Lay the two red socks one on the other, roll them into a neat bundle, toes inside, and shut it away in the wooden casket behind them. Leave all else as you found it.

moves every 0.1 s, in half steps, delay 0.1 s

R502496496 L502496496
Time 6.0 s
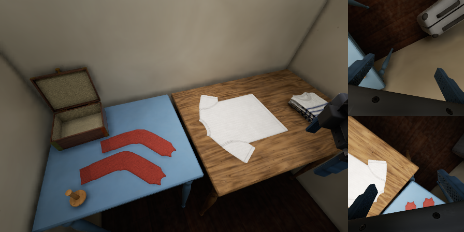C549 R584585297500600500463500407110e698575325 L448601216500600500463500407110e480563094

B501499499
B503498497
B506496495
B510493492
B513491490
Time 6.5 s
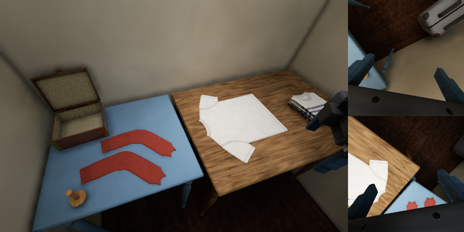C549 R585584300500600500462500407110e699575326 L448601220500600500462500407110e479563097

B516489487
B518487485
B522485482
B524483480
R501498498 B526481478
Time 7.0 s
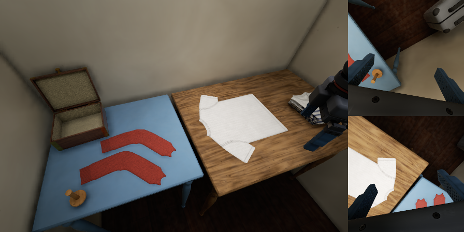C549 R587585312500600500458500409110e703575332 L447601239500600500457500409110e471563116

B529479476
B530478475
B532477474
B534476472
B534475471
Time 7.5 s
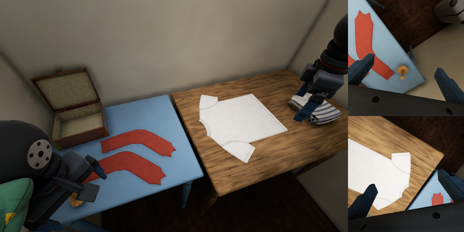C549 R595585337500600500449500414110e711576343 L448601278500600500449500414110e461563149

B535474471
B535475471
B536474469
B535474470
B535474471
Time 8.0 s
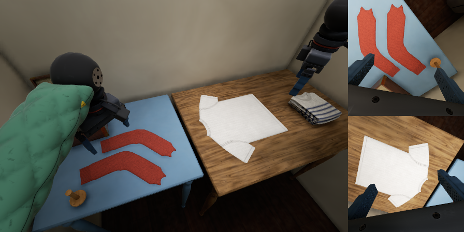C549 R606585362500600500439500421110e722576356 L453601321500600500439500421110e451563191

B534475472
B534475472
B533476473
B531478474
B528480476
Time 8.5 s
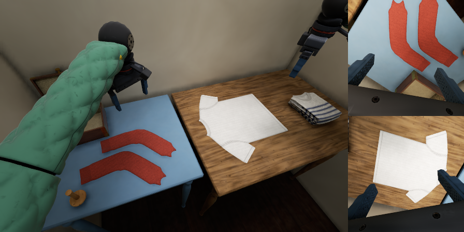C549 R619585386500600500431500428110e734576367 L463601361500600500431500428110e447563232

L501496494 B527480477
B526481479
B523484481
B520486483
B517488486
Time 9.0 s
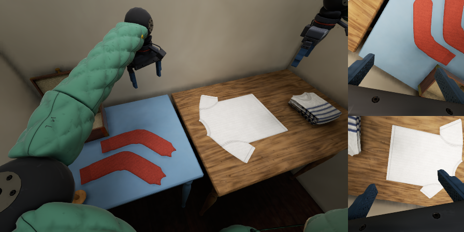C549 R631585402500600500425500433110e744576374 L473601390500600499425499433110e447563264

B514490488
B511492490
B508494493
B505496496
hold
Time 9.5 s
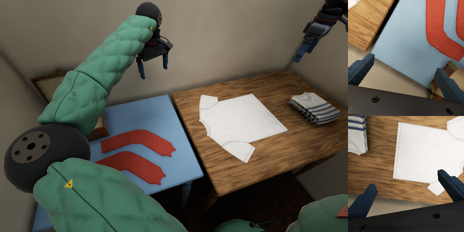C549 R637585409500600500423500436110e750575378 L479601403500600500423500436110e448563279

hold
hold
hold
hold
R494500495500502500495 L497500496500496500495
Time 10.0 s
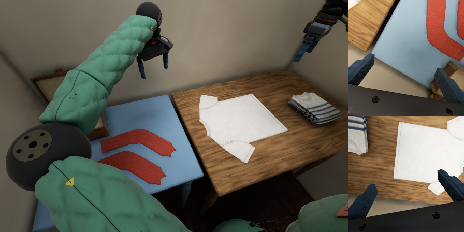C549 R637585409500600500423500436110e750575378 L479601403500600500423500436110e448563281

R459512475500510500500 L482506482500480500500
R419524451500516500490 L465514467500460500490
R400530440500520500500e449396526 L455520460500452500500
R397532438500522500496e438388527 L455522460500450500496
R401530442502522501500e429396530 L458520464500450500500
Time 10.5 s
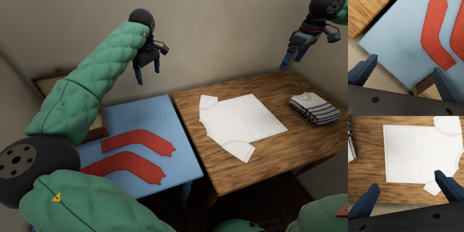C549 R620591400501600500415500447096e744561381 L471605397500600499445499416096e444565275

R403534443501522503495e415400532 L460518464500450500495
R405534444499522502500e404402533 L463518466500452500500
R403532443499520502495e390404533 L460520464500452500495
R400532440499522502500e378408531 L456520463502450501500
R400532440500522500495e370420529 L456518463502450501495
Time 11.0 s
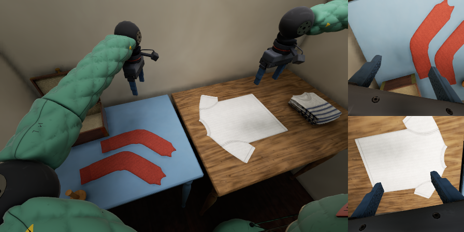C549 R596600387501600500407501463086e721533389 L461611389500600499485499401086e438567264

R401530442502520501500e364432527 L459518462500452500500
R400532442501522503495e357438523 L458520464500452500495
R400532442499522502500e352446520 L458520464500450500500
R401532442499522502496e351456513 L462518464500450500496
R400534442499522502500e346464509 L460518463500450500500
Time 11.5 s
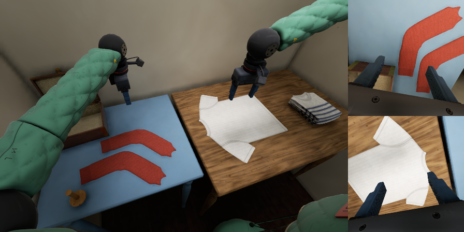C549 R566611370501600500401501485072e686514394 L448618379500600500536500407072e433570254

R400532442499522502495e344472504 L458520464500452500495
R400532442501522503500e347480498 L456520463500452500500
R401534442501522503495e351496495 L460520464500450500495
R400532444499520502500e361530511 L460520464500450500500
R400532444500522500495e362538508 L461520465500450500495
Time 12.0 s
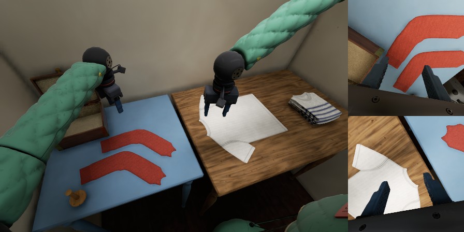C549 R539620355501600500400501506062e647505393 L436624369500600500575499433062e429572243

R402534445499522502500e360526489 L461518465500450500500
R403534443501522503495e365516476 L461518465500450500495
R405530444501522503500e369518471 L460516464501452503500
R403532443499522502496e369526467 L461518465501452503496
R404532446499520502500e375532463 L461518465500450500500
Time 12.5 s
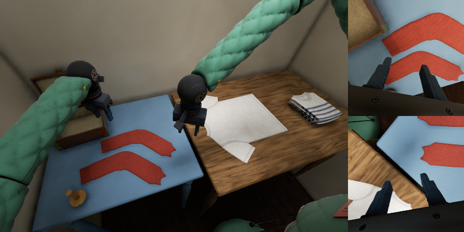C549 R511630340501600500404501526048e612509388 L424630360500600500597500475048e427575233

R408534448499520502495e382536459 L463520466500450500495
R404534446501522503500 L461520465500450500500
R404532446501522503495 L463520466500452500495
R402530445499522502500 L460518467500450500500
R413530450500520500500e402548450 L464516469499454502500
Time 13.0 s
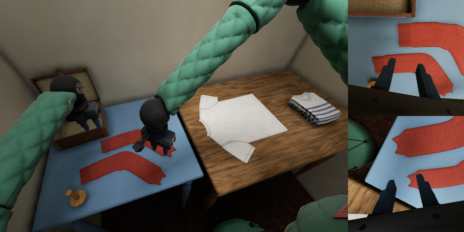C549 R487639327501600500410500543038e582515375 L414636351501600500598499517038e425578224

R448518470502512501500 L480508481499472502500
R484502488501504503500
hold
hold
hold
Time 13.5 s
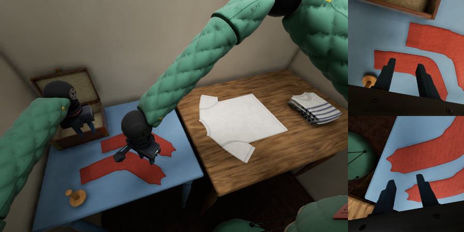C549 R474644319500600500414500552038e570519367 L409639347500600500592500539038e425579221

L499498497
hold
R503496499 L501494498
hold
L504494500
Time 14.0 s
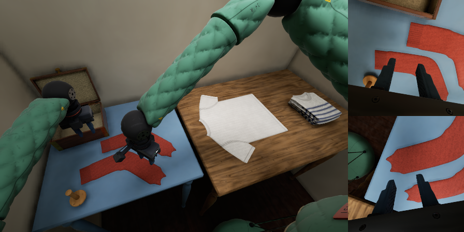C549 R474644319500600500414500552038e569519367 L408639347500600500592500539038e425579221

hold
hold
R521528530 L506536510
R539558562 L510574521e503536539
R545570576 L514592527e505538545
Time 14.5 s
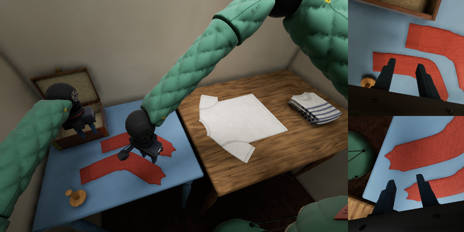C549 R477648324500600500414500552038e571520369 L409644348500600500592500538038e425580222

R546570574 L515588528
R547570572 L514588525
R544564569e521566557 L510578521
R541564562e529586568 L510574516
R534558553e533602572 L509560513
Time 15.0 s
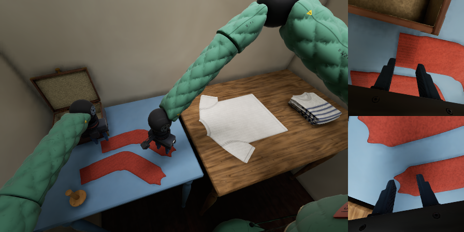C549 R488668344500600500414500552038e578530383 L411669355500600500592500538038e426590230

R522548533e518586549 L505544507
R513538515 L505530503
R506532501 L503526499
R501526498e491552513 L501522498
R501518498e494546513 L503512499
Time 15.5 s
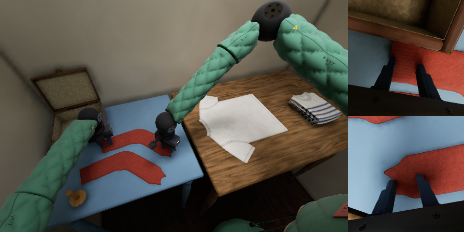C549 R492680350500600500414500552038e583545393 L412680357500600500592500538038e427596233

R504506502e495530506 L503506499
Re492526503
hold
R502506501499500497490 L503506499500500500490
R501504503499500497490 L504504500500500500490
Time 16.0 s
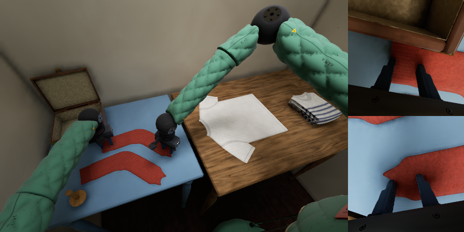C549 R492680350500600500414500552038e583549394 L412680357500600500592500538038e427596234

R498502504500500500490 L506502501498500499490
R492500507 L513502504498500499490
R486500511 L521502506500500500490
R487502509 L522502504501500498491
R494496504500500500490 L515498501501500498494
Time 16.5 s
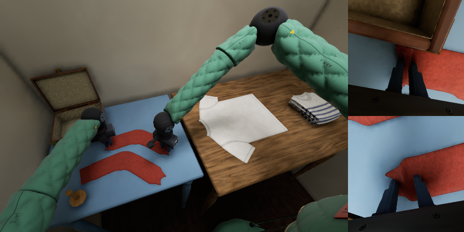C549 R489680352500600500414500551027e583550394 L415680358500600500592500538010e427596235

R496466498500502500490 L509468495500500500495
R495434493500500500490 L503436490
R495418488500500500483e505470494 L498416486
R495424482e500474491 L496420480
R492440476e490486488 L492438471
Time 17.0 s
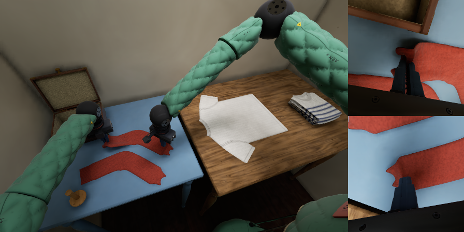C549 R487667350500600500415500552000e585544393 L415668356500600500592500538004e426592231

R484458470500498500500e478498485 L485458463498498499500
R477474462e469508482 L480474454498496499500
R473482455500496500500e461512479 L476480446500494500500
R473484451e457510474 L476484441500494500500
R473484451500498500500 L477484442500494500500
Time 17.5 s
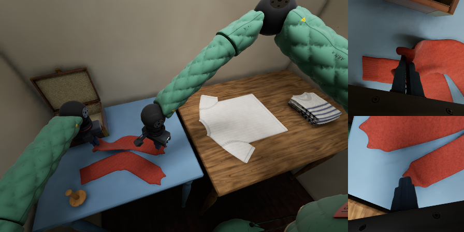C549 R481659340500600500413500550000e580539389 L409659344500600500591500542004e424587220

R474486454500498500500 L477484442500494500500
R477488457 L480484446500496500500
R487492471499498502500 L489490468
R497496492 L498496490
hold
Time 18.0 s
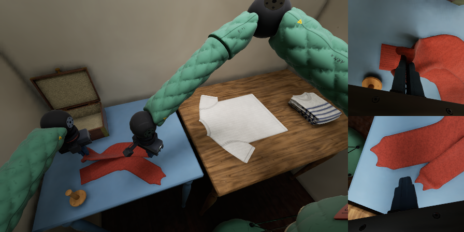C549 R475657330500600500413500549000e573538383 L404656332500600500590500545004e424586207

hold
hold
hold
R504496497 L505494498
R505496498
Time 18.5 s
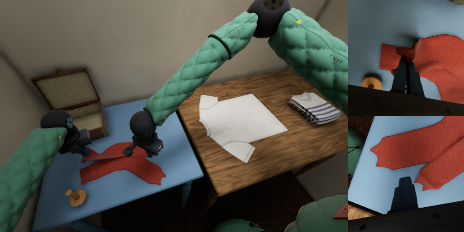C549 R475657330500600500413500548000e573538383 L404657332500600500589500545004e424586207

hold
hold
hold
hold
R493522532500476500517
R485548566500454500533
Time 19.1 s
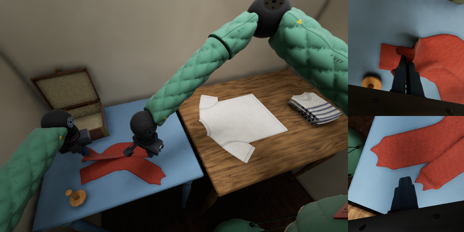C549 R475657330500600500413500549000e573538383 L404656332500600500590500545004e424586207

R483562581500450500500e495584529
R482556573500454500535e492576521 L504496502
R487548554500462500500e490570515
R494538530502476501500e488556507
R497534514502488501500e485542499
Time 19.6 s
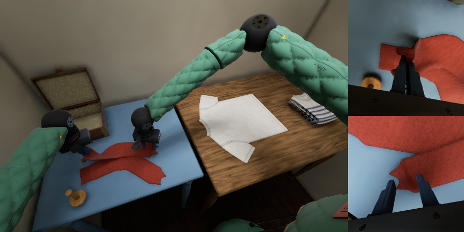C549 R470671348501600499400501509038e574554390 L404656332500600500590500545004e424586207

R500530504
R502528501
R504526500
R504516500
R503504499499500502497
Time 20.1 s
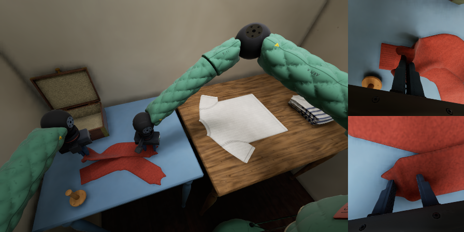C549 R470680350501600500400501504038e572560390 L404656332500600500590500545004e424586207

R503504499500500500490
R503504499500500500490
R503504499500500500509
hold
hold
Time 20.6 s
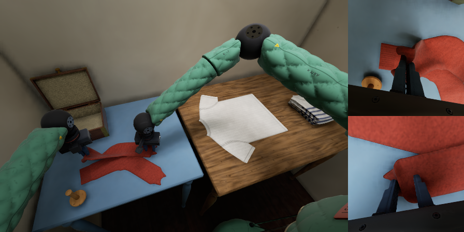C549 R469680350500600500400500504029e572561390 L404656332500600500590500545004e424586207

hold
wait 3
R503504499501502498490
R498504499501502498490
R489504499500500500490
R483504498
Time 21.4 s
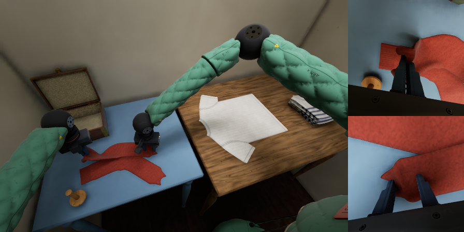C549 R469680350500600500400500504029e572561390 L404656332500600500590500545004e424586207

R487504500500500500490
R491504500500500500490
R497502501500500500490
R503496499500500500491
R504468496500500500492
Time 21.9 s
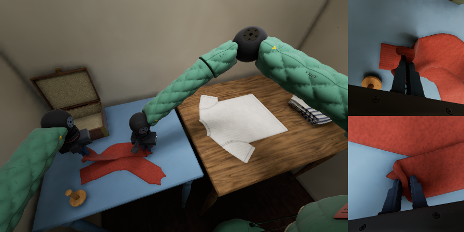C549 R465680351500600500400500504017e570562389 L404656332500600500590500545004e424586207

R506434492500500500491
R508418488500502500495e504466496
R509420487500506500500e502466492
R512440479500512500500e496474489
R513458473500518500500
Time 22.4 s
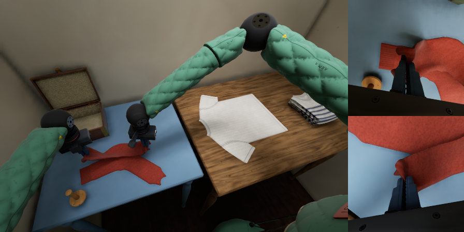C549 R466665348500600500400500506003e573552388 L404656332500600500590500545004e424586207

R516470463500524500500
R520482459498530499500
R521486457498532499500
R520484459500532500500
R521486457500532500500
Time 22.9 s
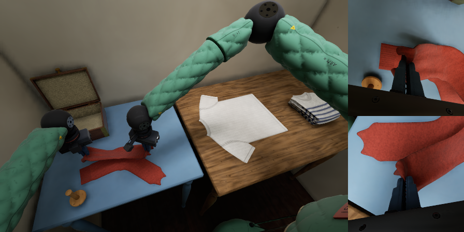C549 R470659339500600500404500529003e573544385 L404656332500600500590500545004e424586207

R522486460500532500500
R515490474500520500500
hold
hold
hold
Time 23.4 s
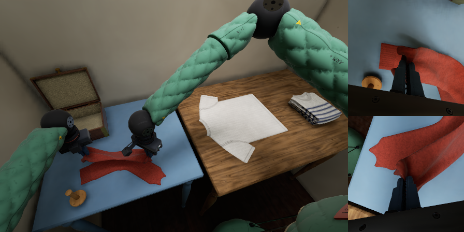C549 R474656331500600500412500548003e572539383 L404656332500600500590500545004e424586207

hold
hold
hold
hold
hold
hold
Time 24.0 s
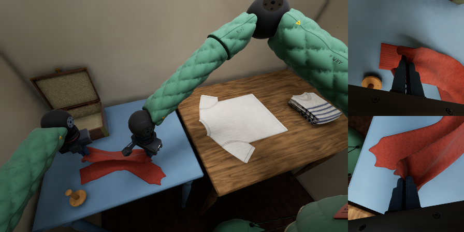C549 R474656331500600500412500548003e572539383 L404656332500600500590500545004e424586207

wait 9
R503520490e478522491 L503518490
R503542481 L503542481e500520504
R501550476 L501550476e500518500
R501546476 L501544476
R504540478 L503538477
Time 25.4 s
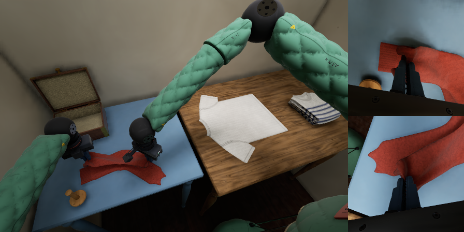C549 R474663328500600500412500548003e568542380 L404663329500600500590500545004e424588205

R504532478 L503532477
R503530477 L504530478
R503528477 L503528477
R503528477 L501528476
R502526479500500500539 L502526479500498500538
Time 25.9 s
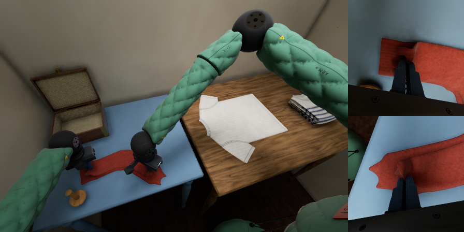C549 R474674322500600500412500548003e563548378 L404674323500600500590500545004e424592200

R503514486 L502514487
R508504493 L499502493
R517498493 L490496493
R527488491499500502509 L485490490499502502500
R539450502e523468512 L502464492499506502500
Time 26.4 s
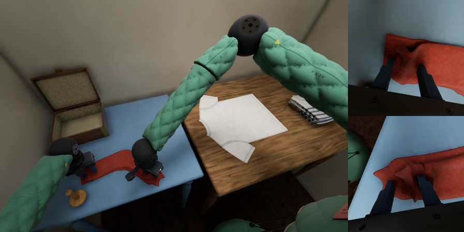C549 R475679318501600500412500548042e561550376 L403679319500600500589500545042e424593197

R548408510496506500510 L529440494500512500500
R548388479468530497500 L562444497502520501500
R545396440436556495500 L588468499501530503503
R535434437422568491500 L601486503499536502500
R527466453421570488500e588626593 L608494502499538502500e502500510
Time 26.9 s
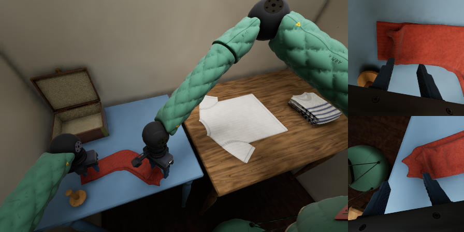C549 R485660314500599484421509560060e578544389 L411669317499600501594501534042e424590193

R521460475424568483500 L607498499499538502500e498498513
R519428494423568480500 L612498495500540500500
R522410518425566476500 L614496496500540500500
R523404543424566474500 L615494497499540502500
R527408567425564472500 L614496498499538502500
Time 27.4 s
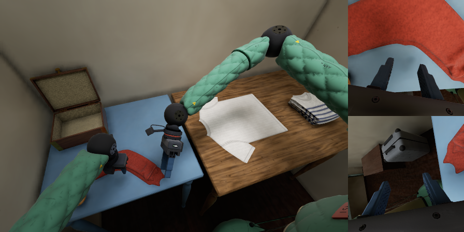C549 R492644306481566428472567569060e608571411 L440668317498600501600502498045e424589194

R531412587425560472500e646600534 L612498499499538502503e498500541
R537418605424558469500 L607502499500538500500
R544426618424556469500 L598504499500534500500
R553438629426552468500 L575514497500526500500
R555444628428548469500 L552520499500518500500
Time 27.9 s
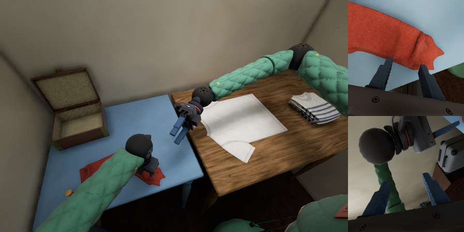C549 R501619331443517419525597502060e650593419 L472669317496600502591505460048e424590202

R529456595432538466500 L528530498500510500500
R494468553435526465500 L512534499
R473476531435520465500 L501540498
R474482530441518466500 L499538497500500500500
R487490518463510480500 L501520498e500504513
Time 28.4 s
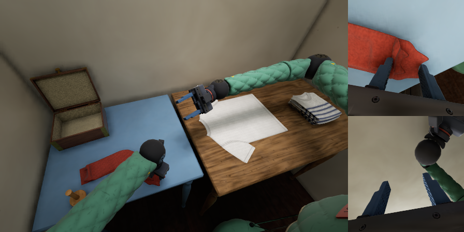C549 R506609353421494439543565437060e671603417 L479678317496600502588505452048e424595207

R499492506 Le501502512
L503502499
hold
hold
hold
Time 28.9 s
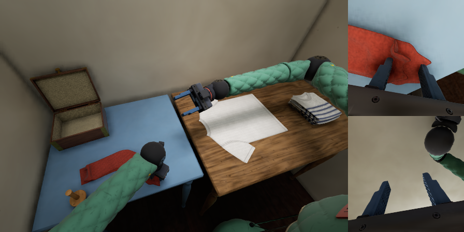C549 R504607356418492444546550426060e672605417 L479680317495600503587505452048e424595207

R501498498
R500498500
hold
R501498498
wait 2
L501488498
L499476497
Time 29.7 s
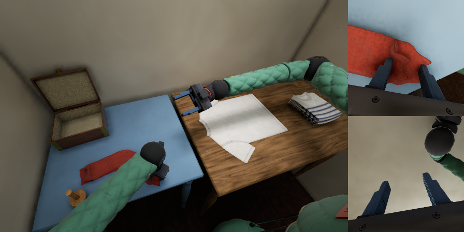C549 R504608356418492444546550426060e671605417 L479680317495600503587505452048e424595207

L488480501
L480492504
L485504504
L496514500
L501514498
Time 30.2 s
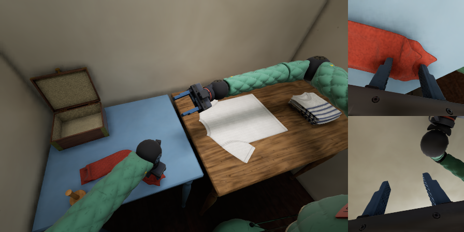C549 R504608356418492444545550426060e671605417 L476678318496600502587505452048e424594206

L501510498
L501504498
hold
hold
R491496513472506484500 L500504500500500500460
